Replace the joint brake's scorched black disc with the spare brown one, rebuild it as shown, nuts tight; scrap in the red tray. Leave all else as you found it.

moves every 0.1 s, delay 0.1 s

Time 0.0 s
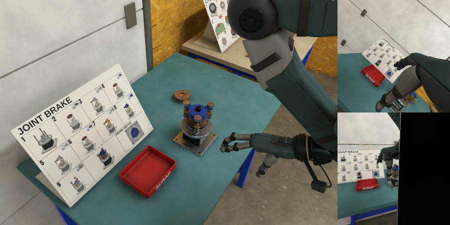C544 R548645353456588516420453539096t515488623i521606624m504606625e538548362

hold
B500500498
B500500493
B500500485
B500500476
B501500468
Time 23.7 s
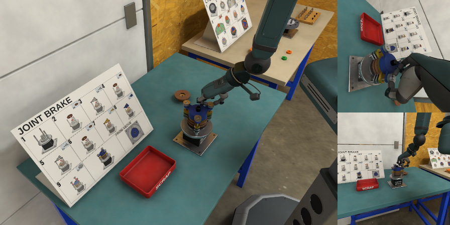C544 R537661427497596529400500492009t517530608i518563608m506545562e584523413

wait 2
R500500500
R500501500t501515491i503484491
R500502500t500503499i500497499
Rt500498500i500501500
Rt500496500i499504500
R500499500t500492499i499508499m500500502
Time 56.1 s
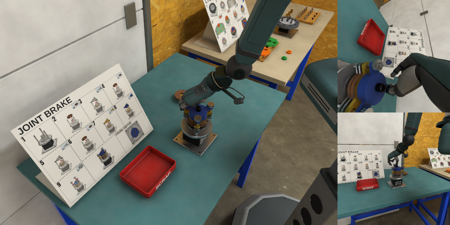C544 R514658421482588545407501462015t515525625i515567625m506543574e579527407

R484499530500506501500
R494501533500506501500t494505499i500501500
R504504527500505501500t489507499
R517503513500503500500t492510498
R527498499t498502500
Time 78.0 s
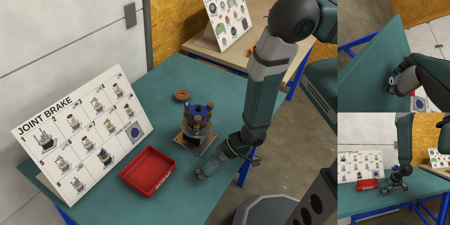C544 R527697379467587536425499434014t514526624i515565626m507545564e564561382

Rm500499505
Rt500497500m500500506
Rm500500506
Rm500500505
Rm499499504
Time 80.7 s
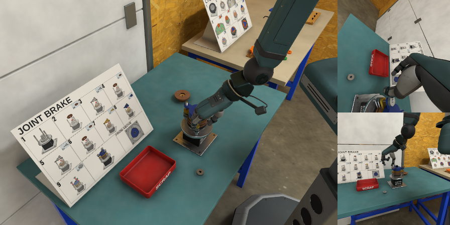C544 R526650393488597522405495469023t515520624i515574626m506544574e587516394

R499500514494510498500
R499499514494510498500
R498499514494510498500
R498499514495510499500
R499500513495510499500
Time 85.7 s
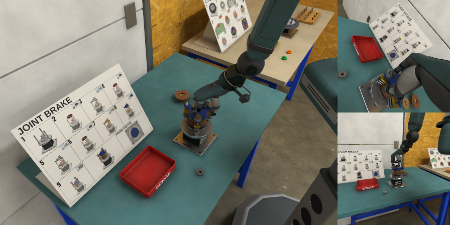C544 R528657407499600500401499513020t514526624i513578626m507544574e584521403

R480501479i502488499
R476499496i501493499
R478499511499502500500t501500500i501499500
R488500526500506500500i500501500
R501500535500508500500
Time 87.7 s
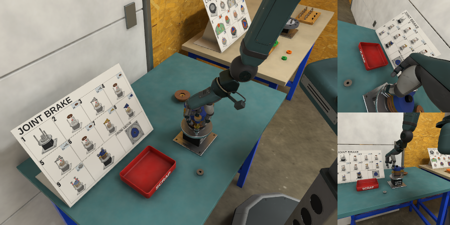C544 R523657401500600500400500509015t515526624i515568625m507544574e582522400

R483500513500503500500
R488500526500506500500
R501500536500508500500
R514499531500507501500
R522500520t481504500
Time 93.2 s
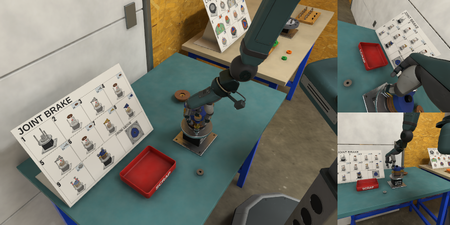C544 R523657402500600500400500509015t515526625i515568626m507544574e582522400

R485499519500504500500
R495500533500507500500
R508500535500508500500
R518500526500506501500t492502500
R523500513t482506500
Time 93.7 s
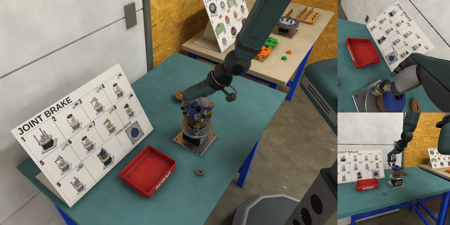C544 R523657413500600500402500519021t523519626i515568626m507544574e583522406

R524501499501499500500t488509498
R518500481501496499500t495503499
R507499465500492500500t499500500
R493500466500492500500
R484502472500493499500i502488499
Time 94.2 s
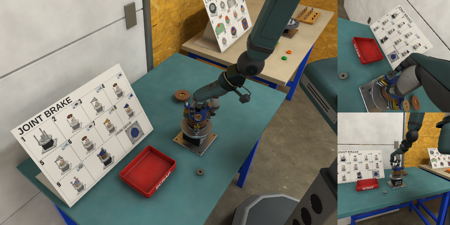C544 R528657405499600500401499512019t515526624i514577626m507544574e584520402

R478500488i501488498
R476499503500500500500i500497500
R482500519499504500500
R494500532499508500500i500502500
R508499534500508500500
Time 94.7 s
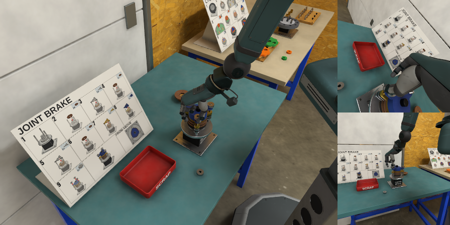C544 R519657408500600500401501515017t527524625i515567626m507544574e582523403

R519500526500505501500t492502500
R524501514501502501500t484505500
R524501498t489508498
R518500480500496500500t495502499
R507500465500492500500
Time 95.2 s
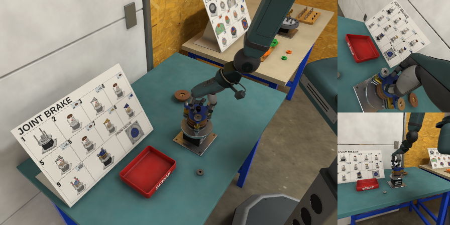C544 R529657411499600500402499518014t514527624i515569625m507544574e584520405

R493500466500491499500i500499500
R484501474i502487499
R478500489i502488499
R476500504i500497500
R482500518500503500500i500501500
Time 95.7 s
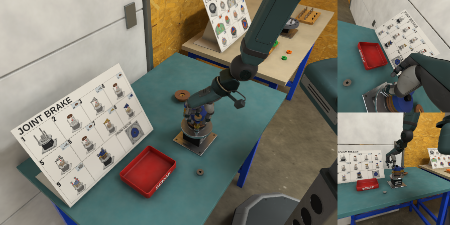C544 R521657403500600500400500510014t514526624i516566625m507544574e582522401

R494500532500507500500
R508499534500508501500t498500500
R519500526500506501500t490502500
R523501514t481508500
R524501498t492507499
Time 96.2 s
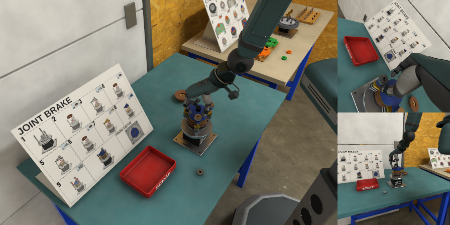C544 R525657415500600499402500520017t516524625i516568625m507544574e584522407

R518499480501496500500t498502500
R507499466501492500500
R493501467500491499500t502499500
R484502473500494499500i502487499
R484500490i501488499
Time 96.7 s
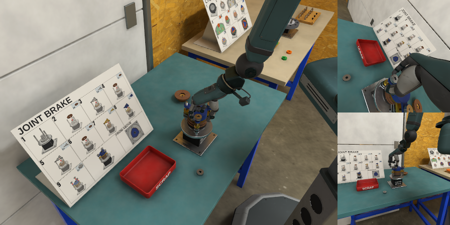C544 R526657403500600500400500510016t515526624i515570626m507544574e583521401

R492499509500502500500i500497500
R499500517500504500500
R502500514500504500500i500502500
R502500508i500501500
R501500504
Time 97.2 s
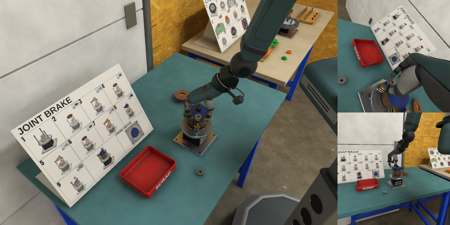C544 R524657408500600500401500514015t515526624i515567625m507544574e583521403

hold
hold
hold
R502499513500503500500
R505500523500506500500
R513500515
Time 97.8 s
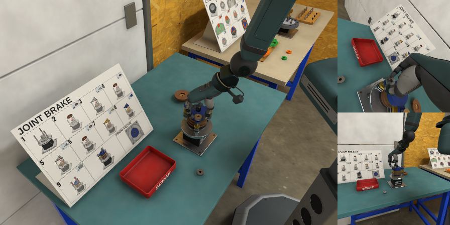C544 R525657411500600500401500517015t515526624i515568625m507544574e583521406

R518500497500500500500
R511499475501494500500
R499500464500491500500
R488501469500493499500
R482501481500496499500i502487498
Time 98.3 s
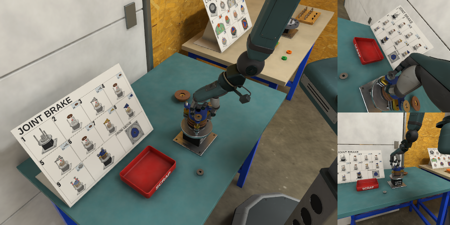C544 R528657405500600500401500511019t515526624i514575626m507544574e584521401

R476500498500499500500
R477501510500502500500i500499500
R487500525500505500500
R501499535500508501500
R514499531500507501500
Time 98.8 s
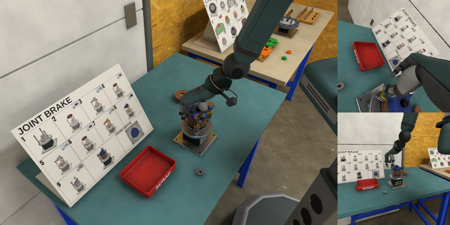C544 R519657408501600500401501514017t527524624i515567625m507544574e582523404

R522501519500504500500t482503500
R523500506t486511499
R523500490501498500500t496504499
R513499472501494500500t500501500
R500500463500491500500
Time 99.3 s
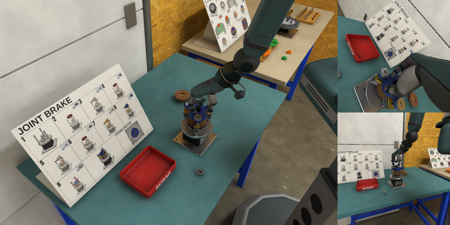C544 R529657412500600500402500517014t514527624i515568625m507544574e584520405

R487502469500492499500
R481501479i502486498
R476499497i501494499
R478500511499502500500i500499500
R488500526500506500500i500501500
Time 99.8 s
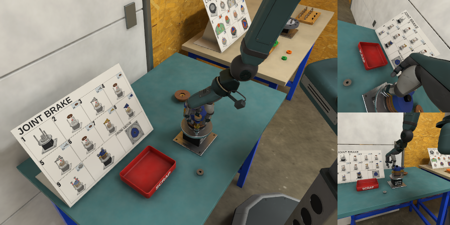C544 R521657403500600500400500509014t515526624i516566625m507544574e582523401

R501499534500508501500
R514499530500507501500t494501500
R520501519t485504500
R511501502500499500500t488511498
R504500485500497500500t496504499
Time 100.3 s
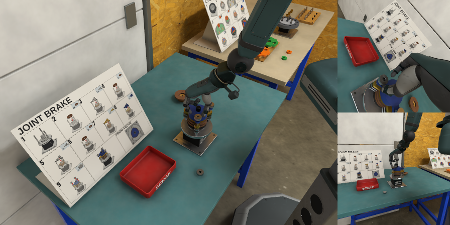C544 R525657415500600500402500519016t517524625i516567625m507544574e583522406

R499499481500496500500t499501500
R499500488500497500500t501499500
R499500495500498500500
hold
hold
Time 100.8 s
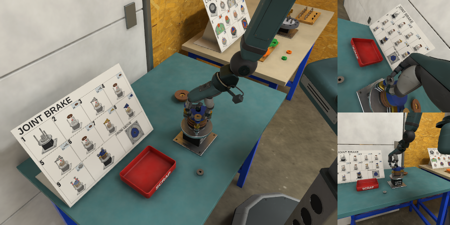C544 R524657409500600500401500514015t515526624i516567625m507544574e583521404

R501500499
hold
R500500500500500501500
R501499500
hold
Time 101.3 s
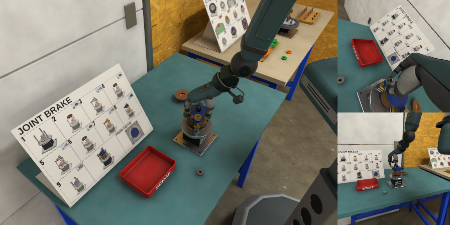C544 R524657408499600500401499514015t515526624i516567625m507544574e583521403

hold
hold
Rt501504500i500497500
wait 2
Rt500501500i499500500
Rt500505499i500495499m500500499
Rt501510497i502490497m500500497
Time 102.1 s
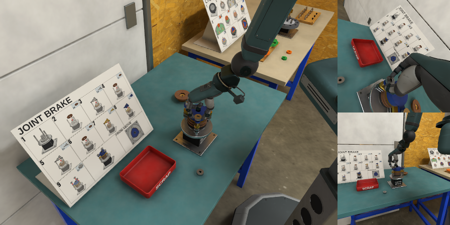C544 R524657408499600500401499514012t515528624i515566625m507544574e583521403

Rt501511497i502488497
Rt501512497m500500497
Rm500500497
Rm500500497
Rm500500497
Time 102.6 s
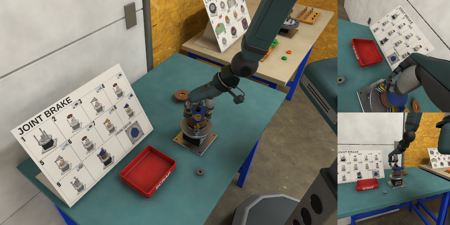C544 R524657408499600500401499514009t515530624i516565625m507544569e583521403

R500499500
R500498500m500500497
R500497500
R500497500t501511497m500500497
R500497500
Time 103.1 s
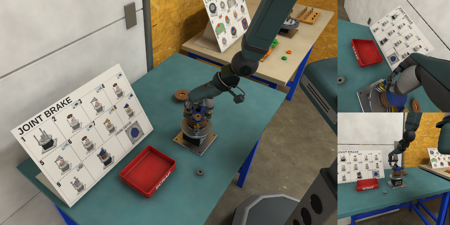C544 R524656408499600500401499514009t515530624i516565625m507544565e584521403

hold
Rm500501499
hold
hold
R500493500
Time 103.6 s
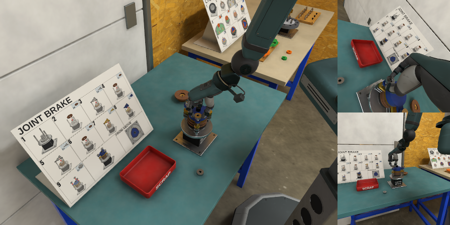C544 R524655408499600500401499514010t515530624i516565625m507545563e584520403

R500487499
R500484495500499501500
R499486489500497500500
R497491481500495500500
R496496473500494500500
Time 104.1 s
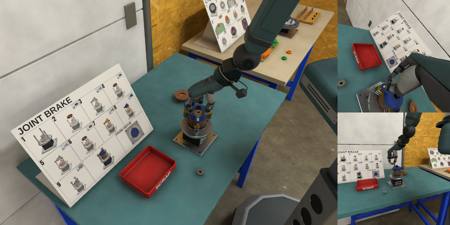C544 R524649404499600500401499511010t515530624i516565625m507545563e588516401

R495499464500492500500
R493502456500490500500
R493513454500490500500
R493525456500491500500
R495537463500492500500
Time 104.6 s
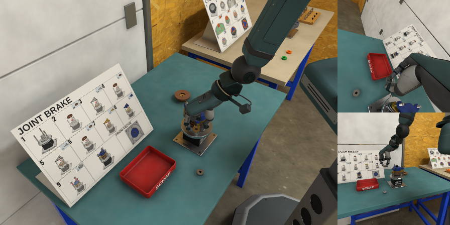C544 R520654384499600500400499494010t515530624i516565625m507545563e583520391

R496545468500493500500
R497548472499495500500
R496549474499495501500
R497549478500496501500
R498550483500497500500
